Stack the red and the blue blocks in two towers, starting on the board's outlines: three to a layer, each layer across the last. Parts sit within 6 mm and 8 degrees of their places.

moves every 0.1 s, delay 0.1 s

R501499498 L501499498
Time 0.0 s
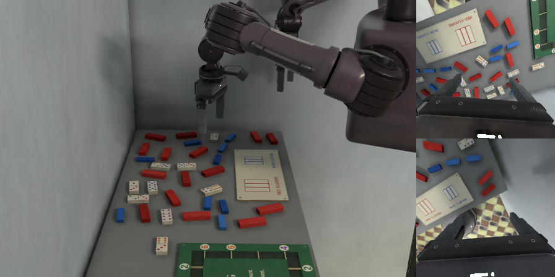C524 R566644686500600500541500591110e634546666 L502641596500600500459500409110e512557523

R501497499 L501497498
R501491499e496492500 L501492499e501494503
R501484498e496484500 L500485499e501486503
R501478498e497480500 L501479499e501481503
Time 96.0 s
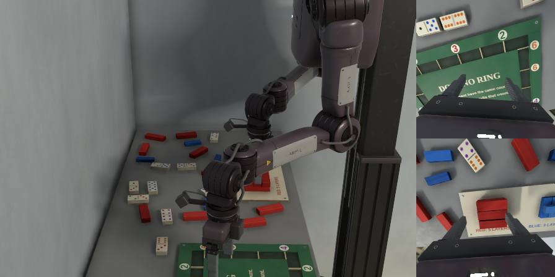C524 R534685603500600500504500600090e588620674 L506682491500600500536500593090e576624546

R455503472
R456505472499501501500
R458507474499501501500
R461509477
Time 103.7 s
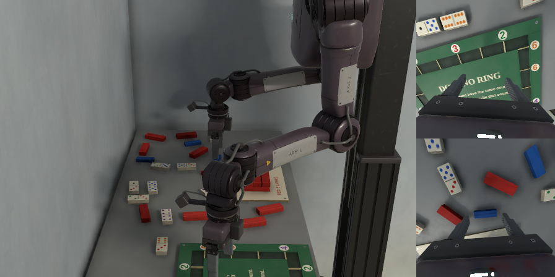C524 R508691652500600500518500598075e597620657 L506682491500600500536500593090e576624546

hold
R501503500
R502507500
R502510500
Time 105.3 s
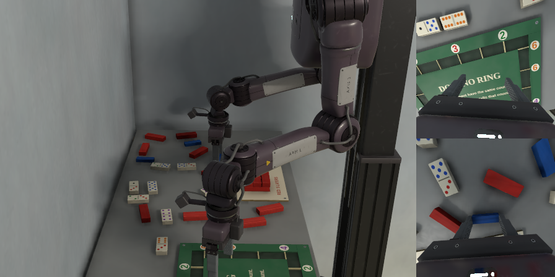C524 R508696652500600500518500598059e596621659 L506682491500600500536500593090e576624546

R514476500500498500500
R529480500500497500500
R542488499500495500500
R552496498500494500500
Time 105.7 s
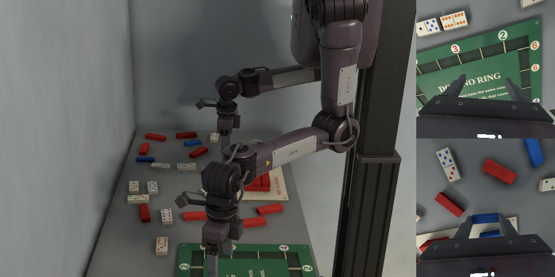C524 R517688652500600500514500599059e604618658 L506682491500600500536500593090e576624546

R556500498500494499500
R550501499499494500500e534471522
R540502499499495500500e525475523
R525502500e514484514
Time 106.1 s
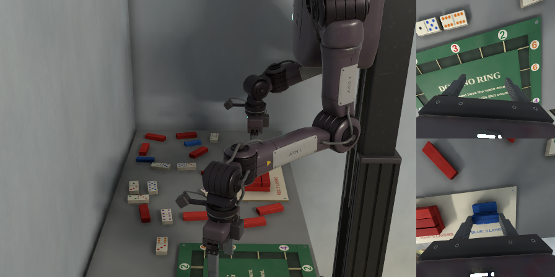C524 R540687651500600500505500600059e622605666 L506682491500600500536500593090e576623546

R512500500500499500500e506492506
R505500499
hold
hold
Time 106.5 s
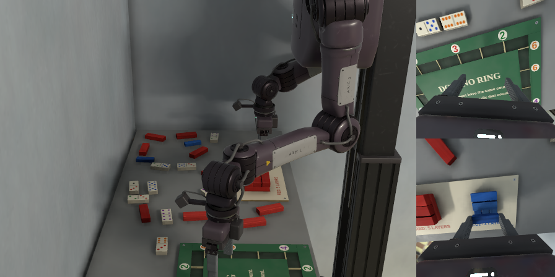C524 R545688650500600500503500600059e626600671 L506682491500600500536500593090e576624546

hold
R500502501
R500505501
R501508501
R501509500
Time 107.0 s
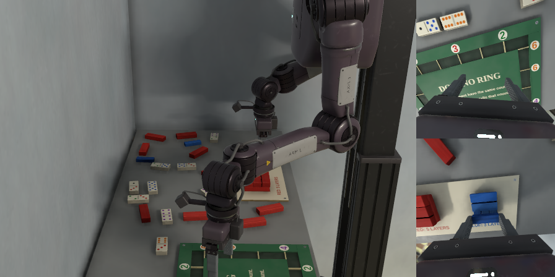C524 R544690651500600500503500600059e625601671 L506682491500600500536500593090e576624546

R499508500
R498506500
R499503500
R501502500500500500516
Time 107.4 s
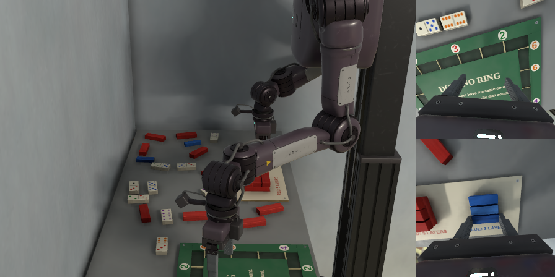C524 R544693651500600500503500600059e624602672 L506682491500600500536500593090e576624546

hold
R501500500
hold
hold
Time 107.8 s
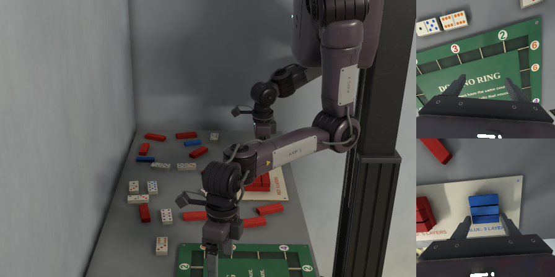C524 R544693650500600500503500600074e624603672 L506682491500600500536500593090e576624546

hold
hold
R501497500
R500493501
R496488503500503500500
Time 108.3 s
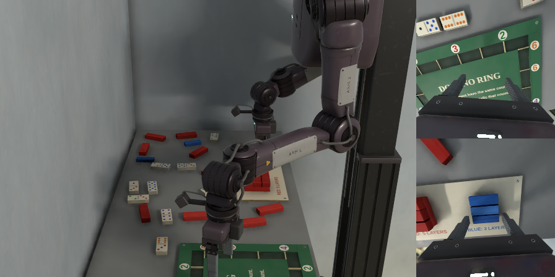C524 R543692651500600500503500600075e624602671 L506682491500600500536500593090e576624546

R490485507500507500500
R478487514500514500500
R467491520500520500500
R459496525500525500500
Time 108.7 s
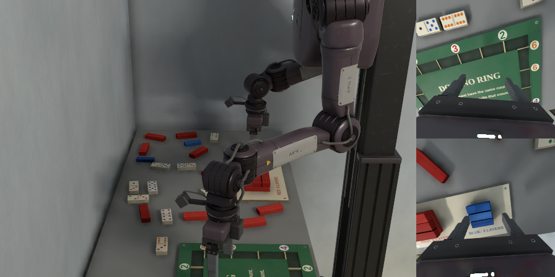C524 R536687655500600500519500598075e623605662 L506682491500600500536500593090e576624546

R454499529500529500500
R452500530501530500500
R452501530501530500500
R452503530500530500500
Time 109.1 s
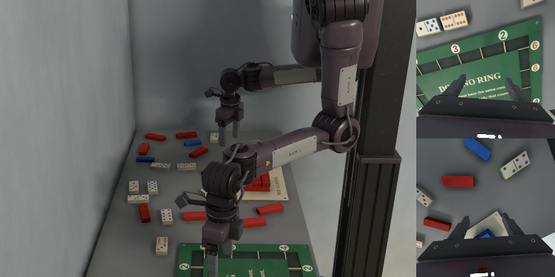C524 R513687670500600500564500577075e600619649 L506682491500600500536500593090e576624546

R453505529500529500500
R455506528501528500500
R459506526501525501500
R469505520501519501500
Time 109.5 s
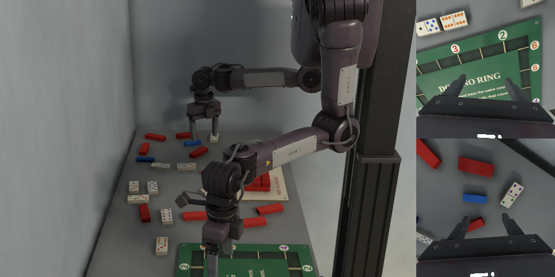C524 R494689681501600500588500547075e582623653 L506682491500600500536500593090e576624546

R481503513501513501500
R491501506500506501500
hold
R501499500500500500500
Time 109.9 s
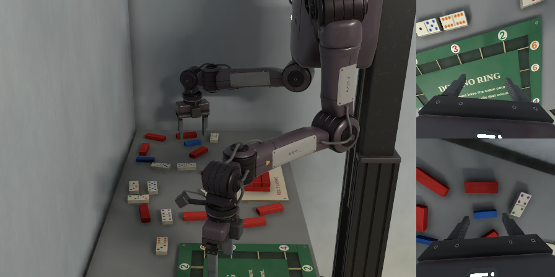C524 R487691686500600500595500531075e571624655 L506682491500600500536500593090e576624546

hold
hold
R501503500
R501507500
R501510500
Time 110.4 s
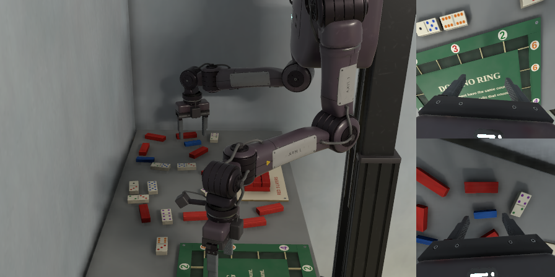C524 R487691686500600500595500531075e571624656 L506682491500600500536500593090e576624546

R500511500
R501510499500499500500
R501508500500499501483
R501505500
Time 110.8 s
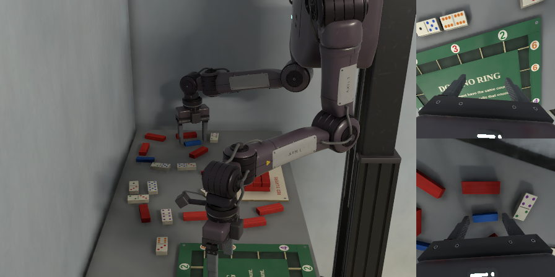C524 R487697685500600500595500532075e570624655 L506682491500600500536500593090e576624546

R501502500500500500460
R500500500500500500460
R500499500500500500460
R501499500500500500490
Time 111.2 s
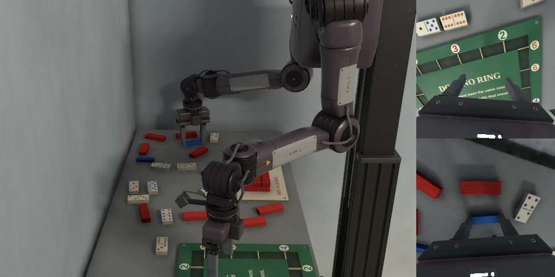C524 R487698686500600500595500532059e570624655 L506682491500600500536500593090e576624546

R501499500500500500490
R501495500500500500490
R501488500
R506479497500501500500
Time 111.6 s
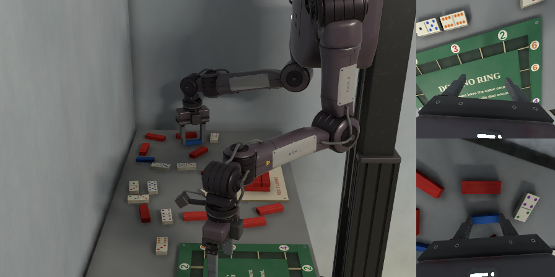C524 R487695685500600500595500532059e571624655 L506682491500600500536500593090e576624546

R512472493500502500500
R524476485500505500500
R535484478500507500500
R544492472500508500500
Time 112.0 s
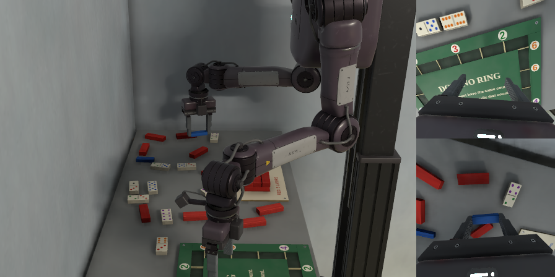C524 R496685679500600500597500526059e583623653 L506682491500600500536500593090e576624546

R548498469500509500500
R549501468500510499500
R549501469499510499500
R548502469499509500500
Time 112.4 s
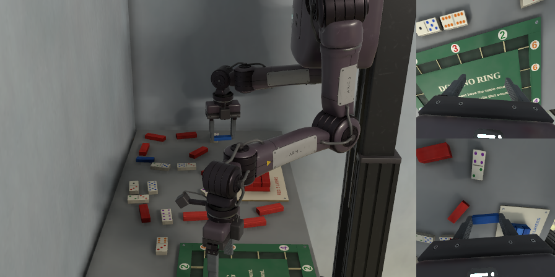C524 R518685665500600500599500511059e605617650 L506682491500600500536500593090e576624546

R547503470500509500500
R542503474500508500500
R533503479500506500500
R520502487500504500500
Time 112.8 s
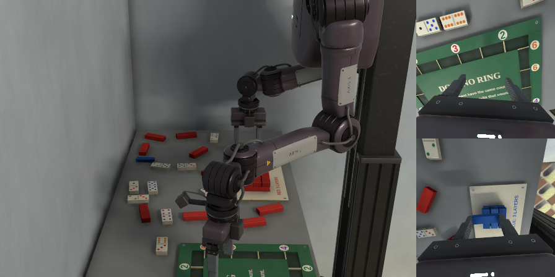C524 R536686652500600500600500499059e621607654 L506682491500600500536500593090e576624546

R510501495
R504500498499501500500
hold
hold
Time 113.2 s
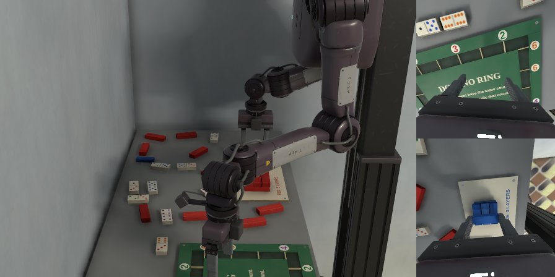C524 R538686651500600500600500497059e623605653 L506682491500600500536500593090e576624546

R501503500
R501506500
R501507500e497501503
R501507501e497501504
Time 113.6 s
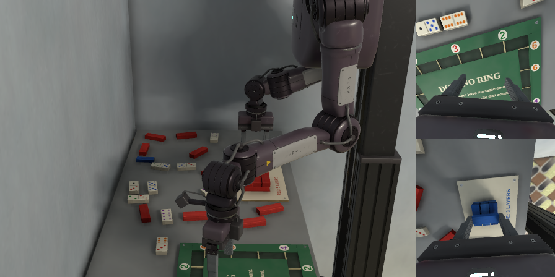C524 R538689650500600500600500497059e623606653 L506682491500600500536500593090e576624546

R500505501500500500500e498501498
R500502500500500500516e498501497
hold
hold
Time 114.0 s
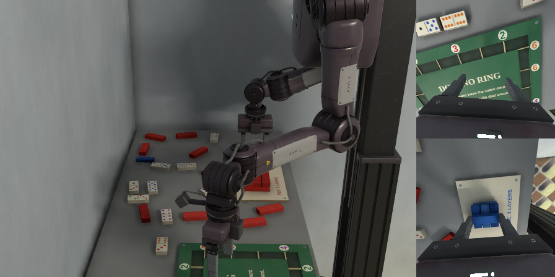C524 R538690650500600500600500497059e622606652 L506682491500600500536500593090e576623546

R501500501
hold
R501497501
R500493500
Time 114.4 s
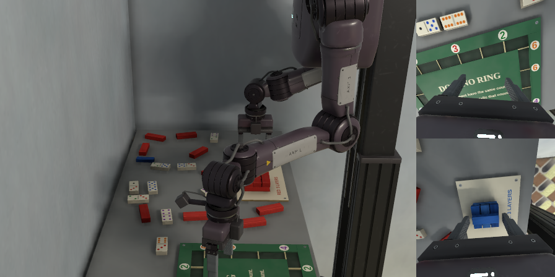C524 R538690650500600500600500497075e622606653 L506682491500600500536500593090e576623546

R495489500
R486486501
R470487501500501500500
R456492501
